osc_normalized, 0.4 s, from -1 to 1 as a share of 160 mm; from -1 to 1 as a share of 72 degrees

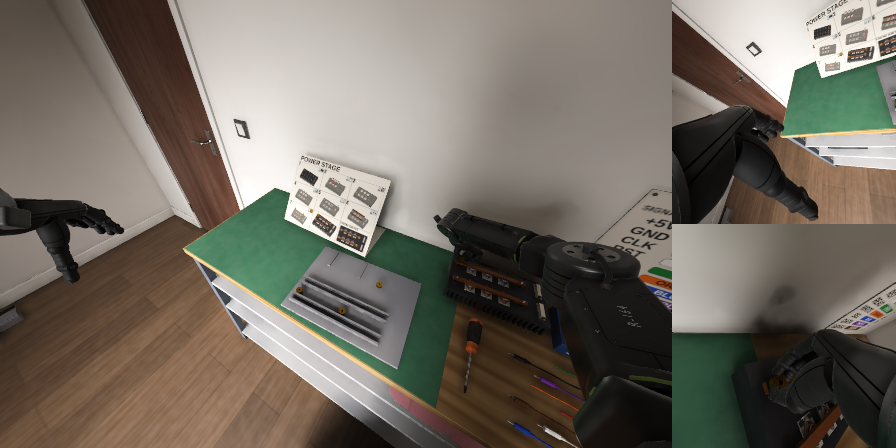R 579 -493 83, 0 0 -100, 3 -100 0, 12, tips 12 28 104, 20 50 105, 5 53 105, -8 37 47, -18 35 43. L 426 331 404, 0 0 -100, -100 0 0, 81, tips 13 10 103, 18 -89 104, 3 -90 105, -11 -90 102, -24 -88 86. Base. Camera 141 -11 664, 75 -10 -65, -13 -99 0

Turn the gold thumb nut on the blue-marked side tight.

[0.001, -0.002, 0.004, -0.005, -0.001, 0.158, 0.62, -0.026, -0.162, 0.063, 0.011, 0.079, 0.026, 0.004, 0.101, 0.041, 0.000, 0.000, 0.000, 0.000, 0.000, 0.000, -0.002, 0.002, 0.000, 0.000, 0.000, 0.000, -1.00, 0.000, 0.000, 0.000, 0.000, 0.000, 0.000, 0.000, 0.000, 0.000, 0.000, 0.000, 0.000, 0.000, 0.000, 0.000, 0.000, 0.000, 0.000]
